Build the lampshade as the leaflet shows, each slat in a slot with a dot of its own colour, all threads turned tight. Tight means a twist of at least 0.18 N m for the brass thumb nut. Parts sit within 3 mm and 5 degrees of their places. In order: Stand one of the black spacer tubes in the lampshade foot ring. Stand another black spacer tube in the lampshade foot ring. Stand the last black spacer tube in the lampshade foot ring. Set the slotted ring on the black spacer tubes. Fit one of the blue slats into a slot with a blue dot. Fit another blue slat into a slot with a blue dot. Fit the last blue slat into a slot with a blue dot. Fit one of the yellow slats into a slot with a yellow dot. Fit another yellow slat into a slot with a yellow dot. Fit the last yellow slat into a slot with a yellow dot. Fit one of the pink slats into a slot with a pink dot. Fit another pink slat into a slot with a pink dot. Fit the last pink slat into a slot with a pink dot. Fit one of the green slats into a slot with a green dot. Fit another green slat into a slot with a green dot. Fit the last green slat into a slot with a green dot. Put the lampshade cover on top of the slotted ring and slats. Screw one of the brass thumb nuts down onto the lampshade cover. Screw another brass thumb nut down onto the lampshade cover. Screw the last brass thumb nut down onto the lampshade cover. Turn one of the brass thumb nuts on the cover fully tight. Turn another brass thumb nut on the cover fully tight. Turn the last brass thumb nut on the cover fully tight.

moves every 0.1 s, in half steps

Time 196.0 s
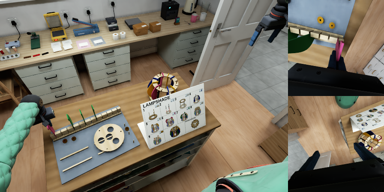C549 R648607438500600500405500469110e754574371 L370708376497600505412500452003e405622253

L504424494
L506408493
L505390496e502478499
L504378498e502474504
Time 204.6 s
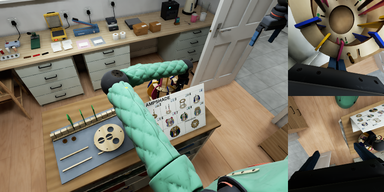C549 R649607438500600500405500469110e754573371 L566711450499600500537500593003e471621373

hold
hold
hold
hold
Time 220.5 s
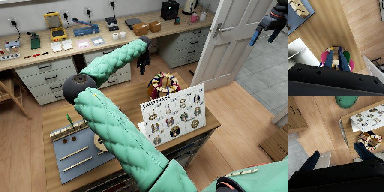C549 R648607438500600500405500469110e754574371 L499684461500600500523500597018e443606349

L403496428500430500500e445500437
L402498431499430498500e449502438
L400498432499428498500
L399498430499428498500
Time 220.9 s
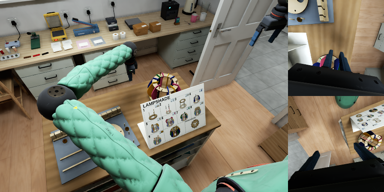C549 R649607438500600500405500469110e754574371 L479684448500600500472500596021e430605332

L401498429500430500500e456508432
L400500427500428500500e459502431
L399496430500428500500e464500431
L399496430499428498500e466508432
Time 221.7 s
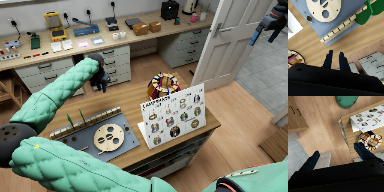C549 R648607438500600500405500469110e754574371 L439684420500600501404500527021e412606296

L399498430500428500500
L405496434500430500500e484514441
L410500434500430500500e487512449
L417506439498434501500e491510456
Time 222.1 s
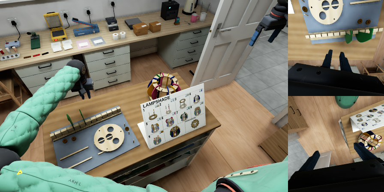C549 R648607438500600500405500469110e754574371 L419684406500600501403501476024e408609280

L436522452498452501500e495512474
L454534466500470500500
L476534482500486500500
L491526491
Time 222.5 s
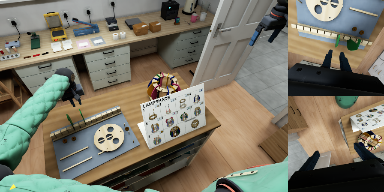C549 R648607438500600500405500469110e754574371 L408690399500600501412501452024e406612273

hold
L504500498
hold
hold
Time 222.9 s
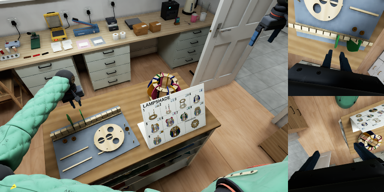C549 R648607438500600500405500469110e754574371 L408692398500600501412501452024e406612273

hold
hold
hold
L504498500
hold
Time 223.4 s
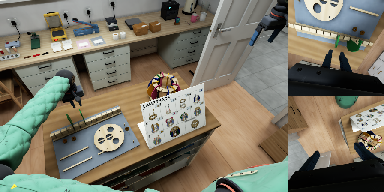C549 R648607438500600500405500469110e754574371 L408692399500600501412501452024e406612273

hold
hold
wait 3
L504510498
L505526497500500500496
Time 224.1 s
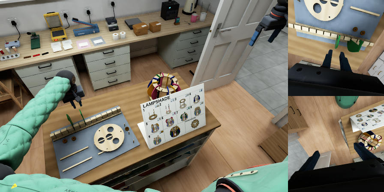C549 R648607438500600500405500469110e754574371 L408694399500600501412500452024e406613273

L505542497
L503548497501500502491
L501552497e503510525
L501552497
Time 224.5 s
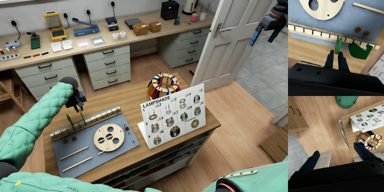C549 R648607438500600500405500469110e754574371 L409705399500600501412500452015e406615275

L502538499
L504522498
L504508498
L504500498500500500497
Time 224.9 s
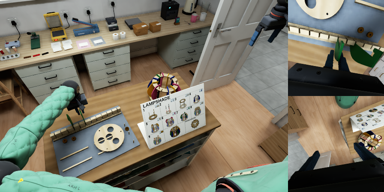C549 R648607438500600500405500469110e754574371 L409710399500600501412500452015e406617276

L502496499
hold
L501496497500500500488
hold
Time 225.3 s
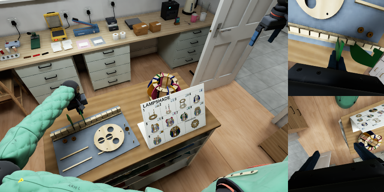C549 R648607438500600500405500469110e754574371 L409710399500600501412500452003e406617276

hold
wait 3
L502474499
L502448499
L504420498e503478505
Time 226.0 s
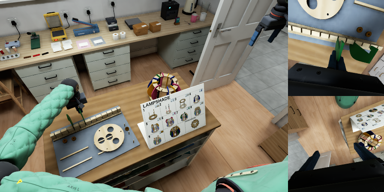C549 R648607438500600500405500469110e754574371 L408705399500600501412500452003e406616275

L503406497e503472501
L501386497e503468503
L501374497e503470503
L504362498e505464506
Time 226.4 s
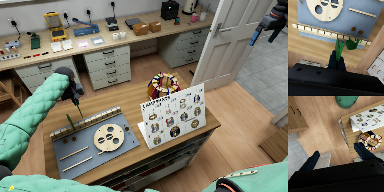C549 R648607438500600500405500469110e754574371 L408684399500600501412500452003e406610272

L509364500500502500500e506464513
L536380512500510500500e509464529
L568406524500520500500e511466543
L599446538498532501500e515470566
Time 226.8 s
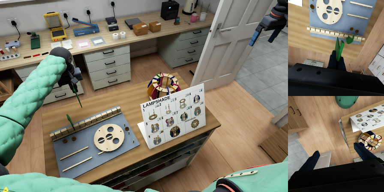C549 R648607438500600500405500469110e754574371 L415660401500600501409500458003e408603273

L618478547498538501500e517476580
L631498550498542501500e520480586
L626500548500542500500e522484585
L627500547501542497500e526484589
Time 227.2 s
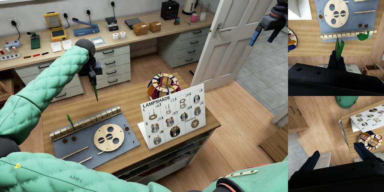C549 R648608439500600500405500469110e754574371 L440658411499600500401499486003e411598287

L627500547501540497500e530484594
L627500547500540500500e535486600
L627498547500542500500e541484602
L626498548500542500500e544486601
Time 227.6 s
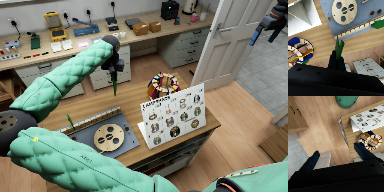C549 R648607438500600500405500469110e754574371 L466658421500600500401500515003e417594304

L626500548500542500500e547494602
L626500548500540500500e553496605
L625500546501540497500e559496603
L625500546501542497500e562498601
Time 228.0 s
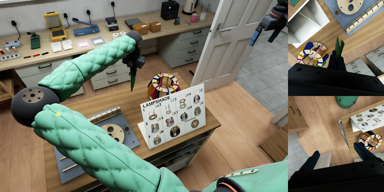C549 R649608439500600500405500469110e754574371 L492659432500600500410500543003e427592323

L626500548500542500500e571502606
L626498548500542500500e575504604
L623500547502540499500e579506600
L623500547502542499500e586506599
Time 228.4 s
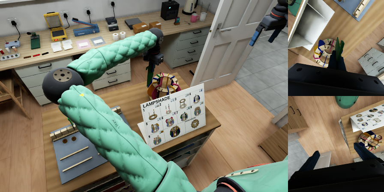C549 R649607439500600500405500469110e754574371 L518660442500600500427500568003e441591342

L625500546500542500500e591510597
L626500548500542500500e596512594
L625500546502540499500e599518591
L625500546502542499500e604520586
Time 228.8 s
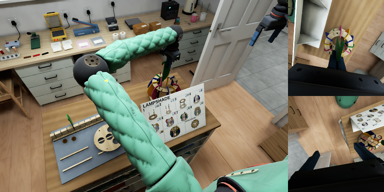C549 R649608438500600500405500469110e754573371 L540660451499600499447500585003e459591359

L625500546502542499500e608522582
L623506547502542499500e614528580
L615516544502540499500e610532571
L584552529502530499500e586548557
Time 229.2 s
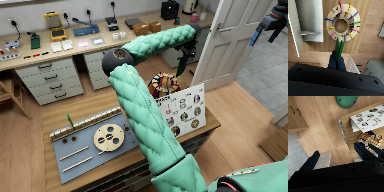C549 R649607438500600500405500469110e754573371 L569662463499600499477500597003e479595373

L550590517502516499500e560564545
L514616507e531574530
L500622500e522574523
L494618496
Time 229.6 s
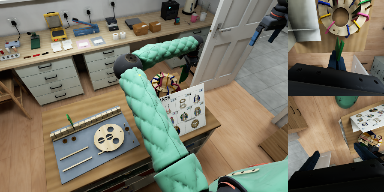C549 R648607438500600500405500469110e754573371 L576684466500600500484500599003e485606379

L497610495500500500500
L498584496
L497562497e518542511
L494540496
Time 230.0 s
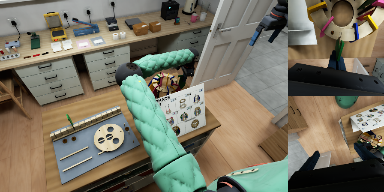C549 R649608438500600500405500469110e754573371 L576703465499600499485501599003e486617380

L492524497
L494514496
hold
L498496496
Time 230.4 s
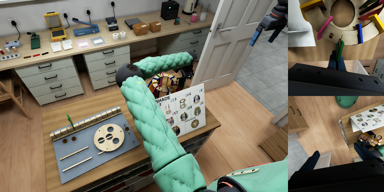C549 R649607438500600500405500469110e754573371 L575707465500600500485500599003e486618380

hold
hold
hold
L497496497
L494496496
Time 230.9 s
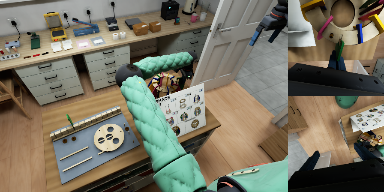C549 R649607438500600500405500469110e754573371 L575707465499600500484500599003e486618380

hold
hold
hold
hold
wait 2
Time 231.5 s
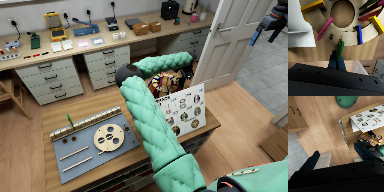C549 R649607438500600500405500469110e754573371 L574707465499600500484500599003e485618380

L493498494
L488500492
L481502491
L476502491
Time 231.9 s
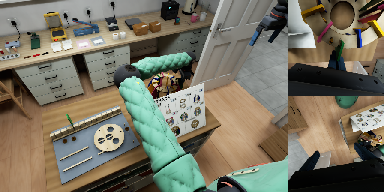C549 R649607438500600500405500469110e754573371 L572707464499600500484500599003e483618379

L477504493
L480506494
L487508495
L494506496
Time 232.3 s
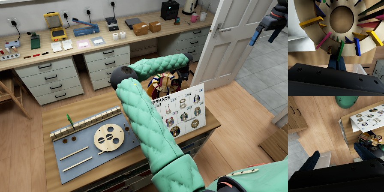C549 R649607438500600500405500469110e754573371 L568709464500600500484500599003e480620378

L499504498
hold
hold
hold
L498498496
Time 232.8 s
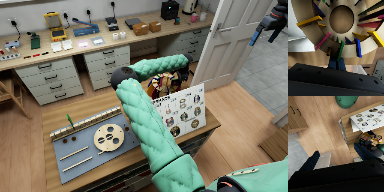C549 R649607438500600500405500469110e754573371 L568710464499600500484500599003e481620378

L498502496
L498506496
L499504498
L499502498
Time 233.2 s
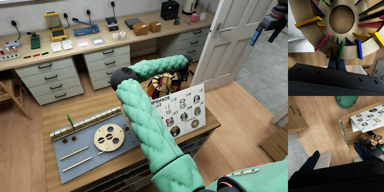C549 R649607438500600500405500469110e754573371 L568712464499600500484500599003e480621378

hold
hold
L498498496500500500515
hold
hold
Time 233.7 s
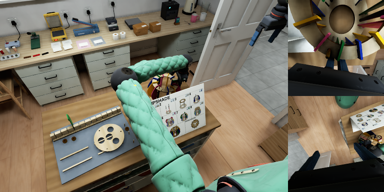C549 R649607438500600500405500469110e754573371 L568712464499600499484500599018e481621378

hold
hold
hold
L499474498e513490505
L499448498
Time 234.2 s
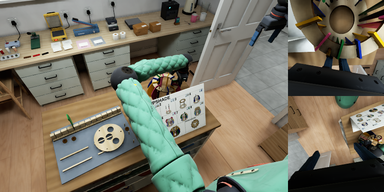C549 R649608438500600500405500469110e754573371 L568709464499600500484500599018e481620378

L498414496
L494396492e498462496
L474388486502494499500e483448486
L446404474500484500500
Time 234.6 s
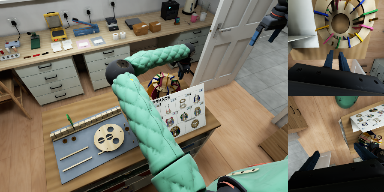C549 R649607438500600500405500469110e754573371 L565689462499600500481499598018e477609375

L410438462500472500500
L390470452499466498500e421490448
L376492445499462498500e416496442
L376496445500460500500e419498438
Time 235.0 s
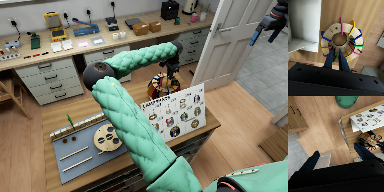C549 R648607438500600500405500469110e754573371 L543683453500600500459500591018e459603363

L378498446500460500500e421502435
L376498447498460501500e424504431
L376498445498462501500e427506428
L378496446500462500503e434506429
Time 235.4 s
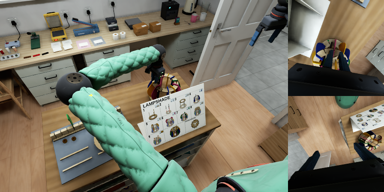C549 R649607438500600500405500469110e754574371 L518684442500600500435500576018e442602347

L376498445500462500500e433510423
L376498447499462498500e441510426
L376498445500462500500e444508422
L379496448500462500500e449510422
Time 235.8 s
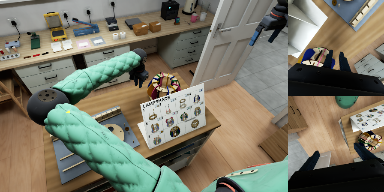C549 R648607438500600500405500469110e754574371 L492684432500600501417500556021e427602328

L378498446500462500500e453512422
L379498448500462500500e458512424
L376498447500462500500e462512423
L378498446500462500500e466514426
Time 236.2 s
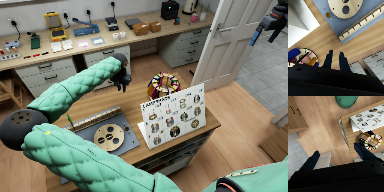C549 R649607438500600500405500469110e754574371 L468684422500600501405500531021e417604309

L375498443500462500500e468518427
L376498445500462500500e473514427
L379500448498462501500e478516433
L376498447498462501503e481516434
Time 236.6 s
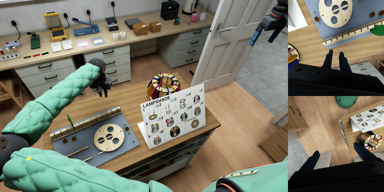C549 R648607438500600500405500469110e754574371 L442684411501600501400501504021e410607291

L381496447500462500500e485514443
L378498446500462500500e487514442
L382498449501462502500e489518448
L376498447501462502500e491518451
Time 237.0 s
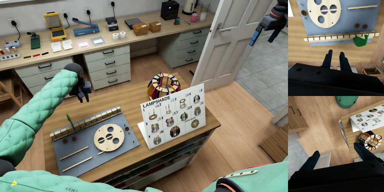C549 R648607438500600500405500469110e754574371 L417684400500600501403501477024e407610275

L382500449500462500500e494512463
L387504451500462500500
L408518459499470503500
L435532468499480503500
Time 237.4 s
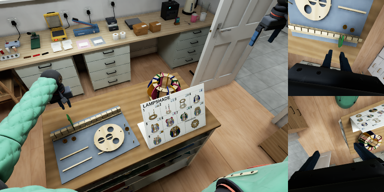C549 R648607438500600500405500469110e754574371 L395687391500600501411500455024e406613265

L468534484500490500500
L489524494
L502510499
hold
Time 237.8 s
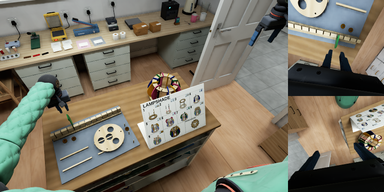C549 R648607438500600500405500469110e754574371 L392692390500600501412501452024e405616264

hold
L504496498
hold
hold
L504496500
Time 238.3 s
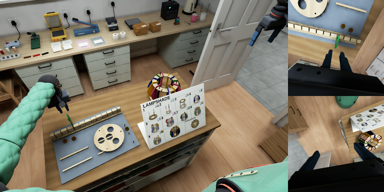C549 R648607438500600500405500469110e754574371 L392692390500600501412501452024e405616264

L507496501
hold
hold
hold
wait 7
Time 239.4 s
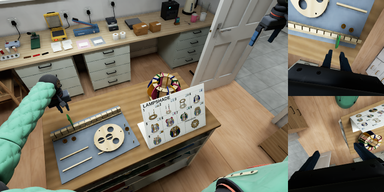C549 R648607438500600500405500469110e754574371 L393692390500600501412501452024e405616264

L503508497
L503524497501500502496e501502522
L503540497e501506522
L503548497500500500491e501510526
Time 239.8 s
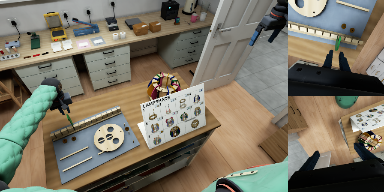C549 R648607438500600500405500469110e754574371 L393699390500600501412500452015e405616265

L501552497e502510528
L502552499
L502540499
L504522498
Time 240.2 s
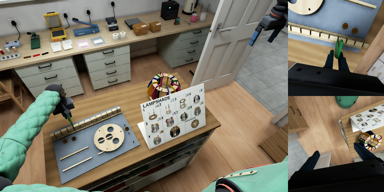C549 R648607438500600500405500469110e754574371 L393709390500600501412501452015e405618267

L503506497
L503500497500500500497
hold
L502496499500500500487
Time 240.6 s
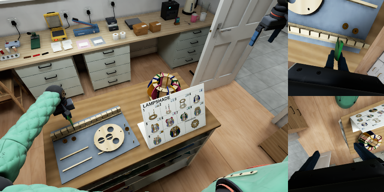C549 R648607438500600500405500469110e754574371 L393709390500600501412501452004e405619267

hold
hold
hold
L504474498
L504448498
